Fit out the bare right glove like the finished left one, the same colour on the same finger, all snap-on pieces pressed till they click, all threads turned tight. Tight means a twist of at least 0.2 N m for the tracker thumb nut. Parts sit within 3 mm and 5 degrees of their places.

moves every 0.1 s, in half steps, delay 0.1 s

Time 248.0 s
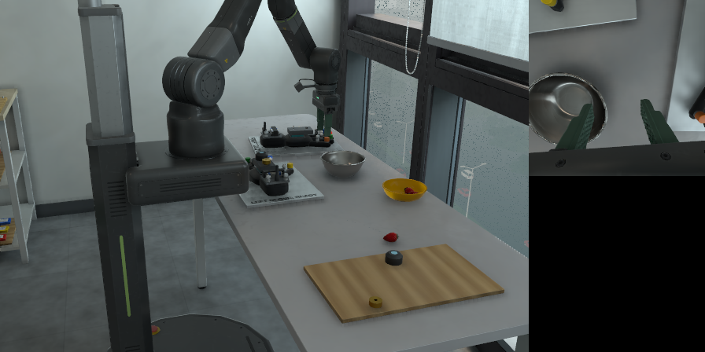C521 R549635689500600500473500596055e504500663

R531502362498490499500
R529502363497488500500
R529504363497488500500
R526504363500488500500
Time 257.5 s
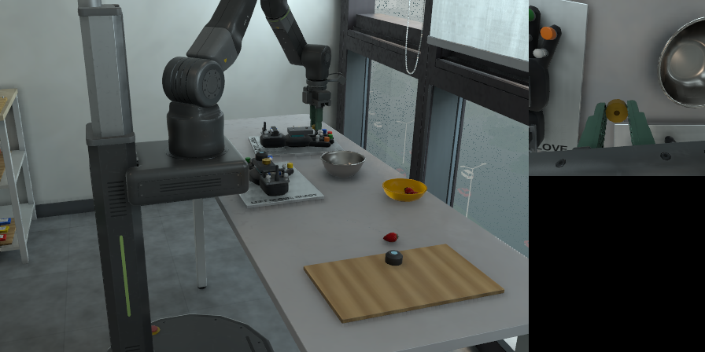C521 R540634709500600499546499411024e497502671

R448498625502464501500
R449500617503466500500
R453506606503468500500
R462510582502470501500
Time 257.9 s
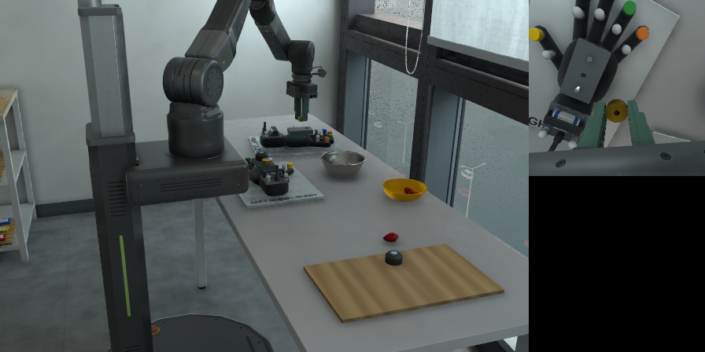C521 R530634732500600500566500424024e491508680

R473512555500474500500
R485512529500482500500
R494508511502492501500
R500504500
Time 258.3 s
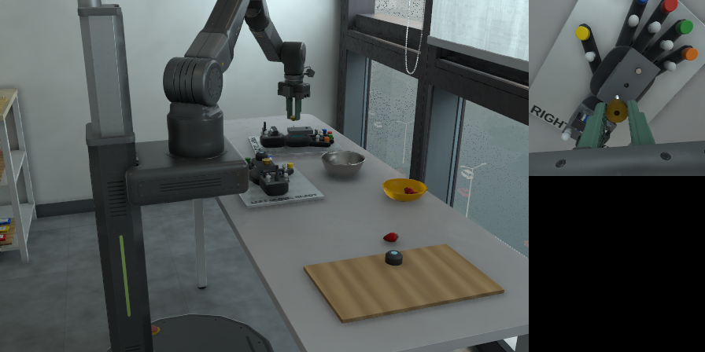C521 R526637743500600500577500436024e488515687

R500500497501500498500
hold
hold
hold
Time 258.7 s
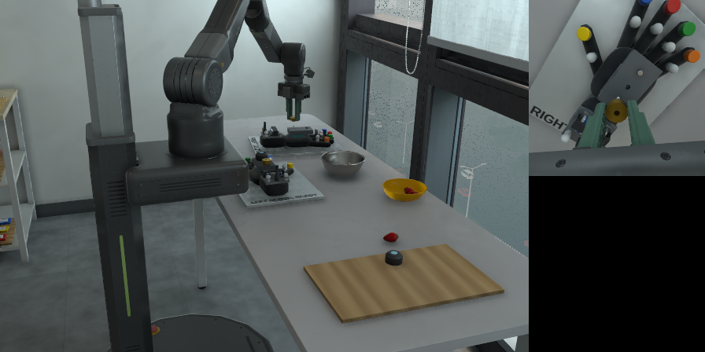C521 R526638743500600500577500436024e487515687

hold
hold
R499498494
hold
R499498494
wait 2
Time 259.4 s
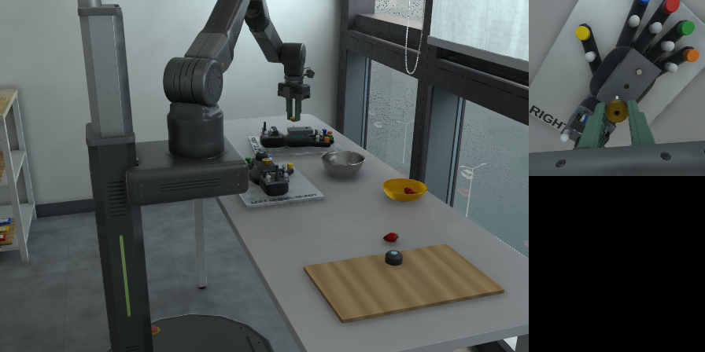C521 R526638743500600500577500436024e487515687

R498510499
R500520497
R500522497
R500516497
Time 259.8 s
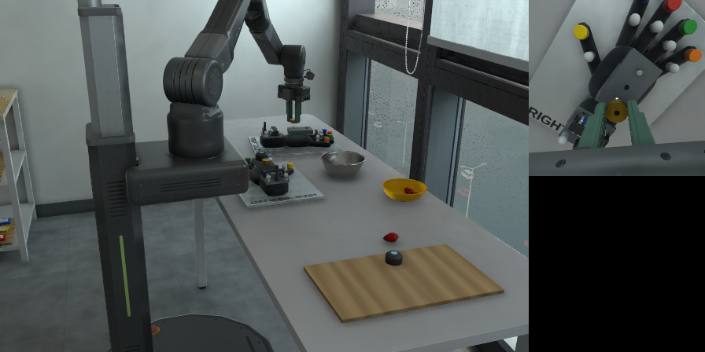C521 R526640742500600500577500436024e488517687

R497512498
R498514496
hold
R500502497
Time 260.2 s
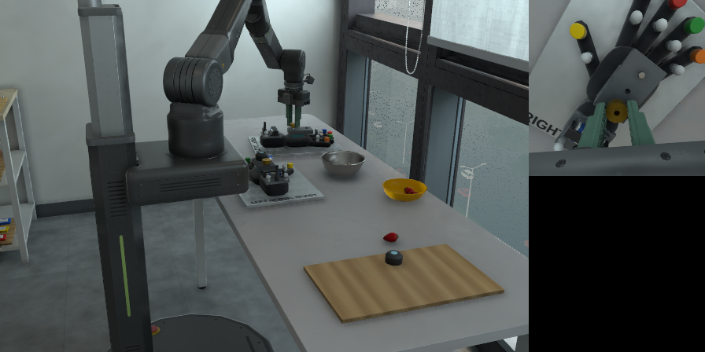C521 R526644742500600500577500436023e488519689

hold
hold
R500500497500548500500
R500500497500598500500
R500500497500618500500
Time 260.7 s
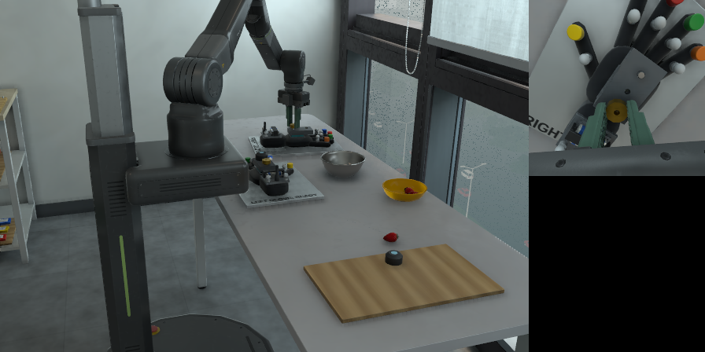C521 R526644742500600500568500427023e488519689

R500500497500620500500
R500500497500620500500
R500500497500620500500
R500500497500620500500
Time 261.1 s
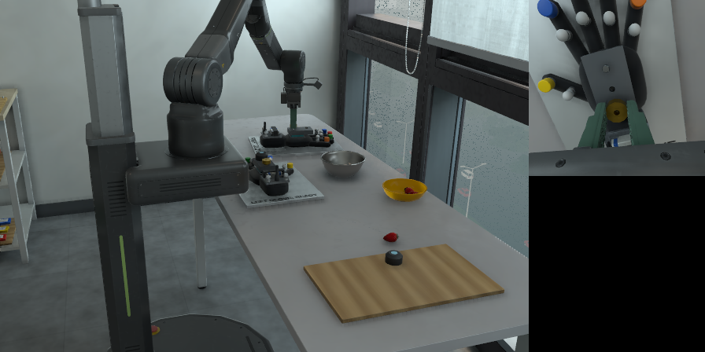C521 R525644743500600500488500401023e488519689

R500500497500622500500
R500500497500622500500
R500500497500620500500
R500500497500620500500
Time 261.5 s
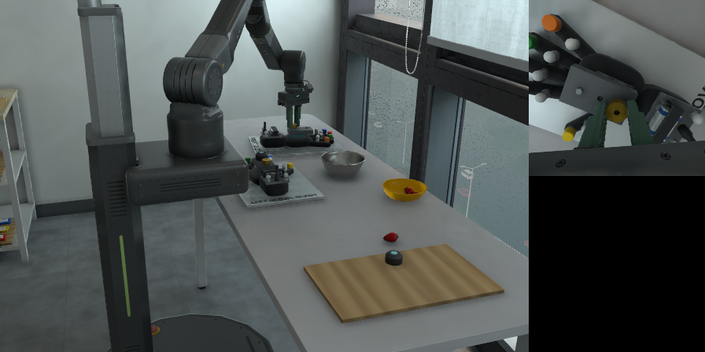C521 R526644743500600500410500456023e488519689

R500500497500620500500
R500500497500620500500
R498500496500620500500
R498500496500622500500
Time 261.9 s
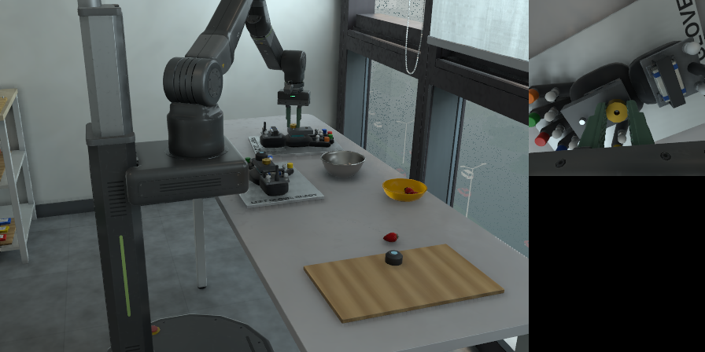C521 R526644743500600500405500531023e489519689

R498500496500622500500
R498500496500620500500
R498500496500620500500
R498500496498620499500
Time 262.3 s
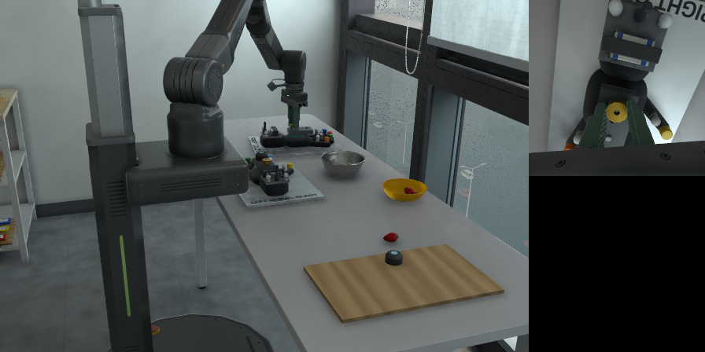C521 R526644743500600500464500593023e489519689

R498500496500620500500
R498500496500620500500
R500500497500620500500
R500500497500620500500
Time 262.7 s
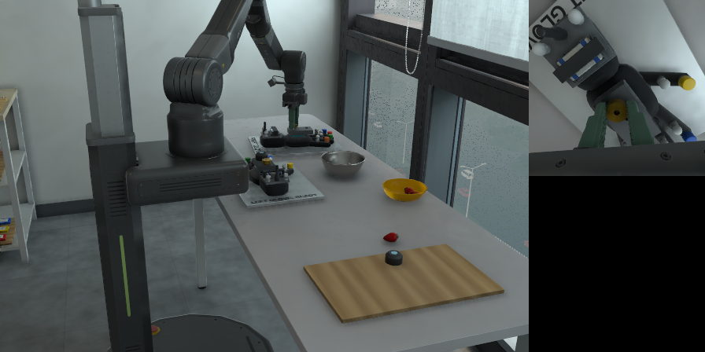C521 R526644742500600500549500587023e489519689

R498500499500620500500
R498500499500620500500
R498500499500612500500
R500500497500572500500
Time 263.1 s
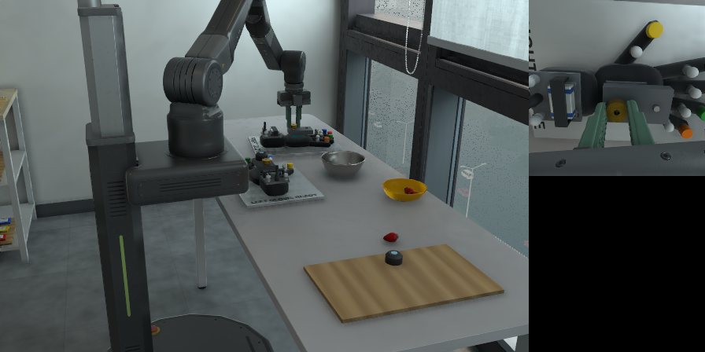C521 R526644742500600500598500518023e488519689

R500500497500528500500
hold
hold
R500500497500498500510
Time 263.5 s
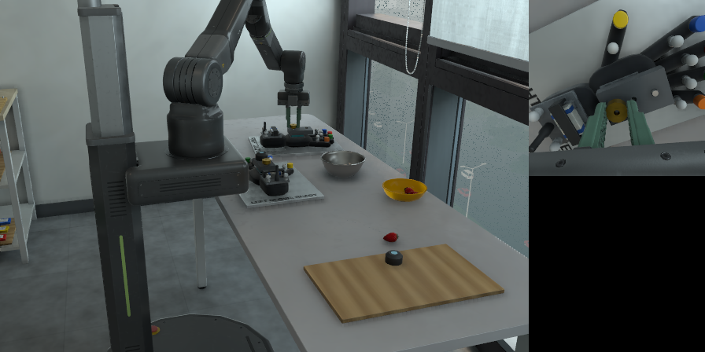C521 R526644742500600500599500485023e488519689

R500500497500498500509
hold
R498498499
R498496499500492500500
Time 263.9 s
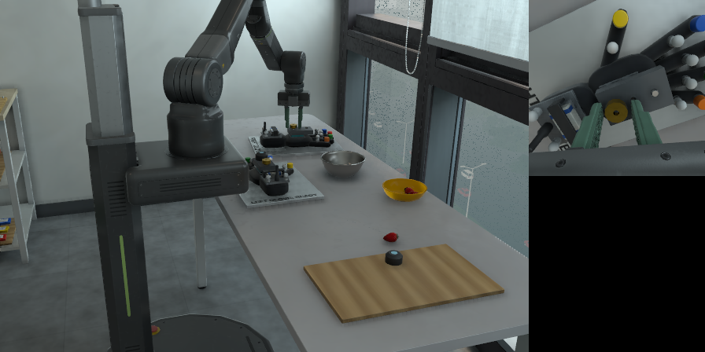C521 R526645742500600500599500486033e488519689

R498496499500452500500
R498498499500408500500
R498498499500386500500
R498498499500382500500
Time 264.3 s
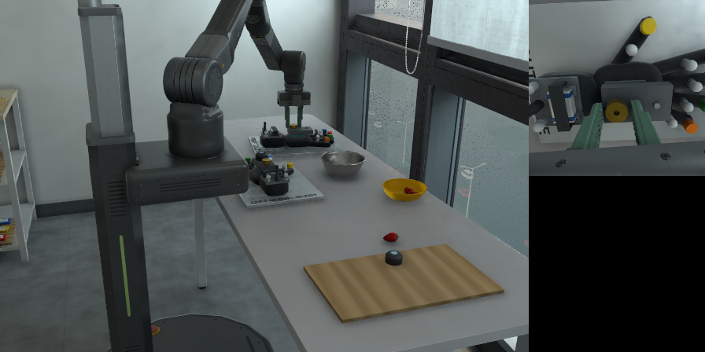C521 R526644742500600500592500540032e488519689

R500498497500380500500
R500498497500380500500
R500498497500382500500
R498498499500382500500
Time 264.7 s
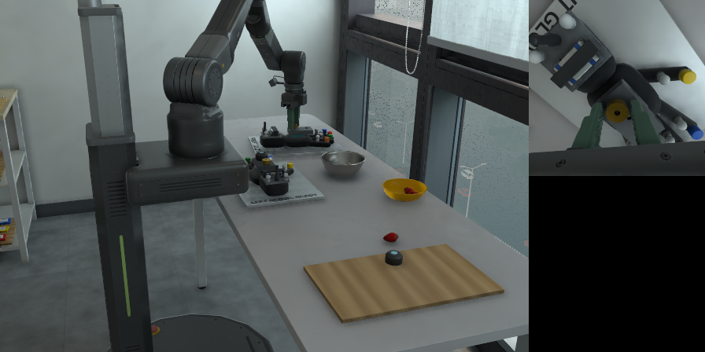C521 R526644742500600500538500593032e488519689

R498498499500382500500
R498498499500382500500
R500498497500380500500
R500498497500380500500
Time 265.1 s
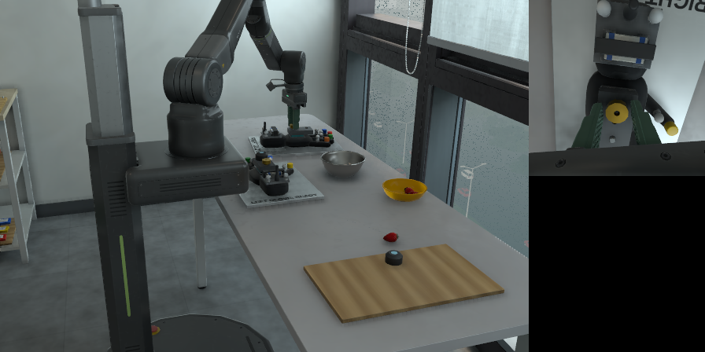C521 R526644742500600500454500589032e488519689

R500498497500382500500
R498498499500382500500
R498498499500382500500
R500498497500380500500
